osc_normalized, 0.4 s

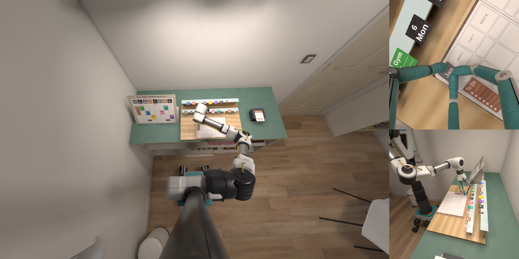R 601 -64 57, 20 0 -98, -98 -3 -20, 8, tips 0 -19 200, 5 2 199, -5 2 199. Base. Camera 35 -7 1194, 38 -1 -93, -2 -100 0

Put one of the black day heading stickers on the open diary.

[0.053, -0.047, 0.011, 0.012, -0.440, -0.010, 0.94, 0.000, 0.000, 0.000, 0.000, 0.000, 0.000, 0.000, 0.000, 0.000, 0.000, 0.000, 0.000]
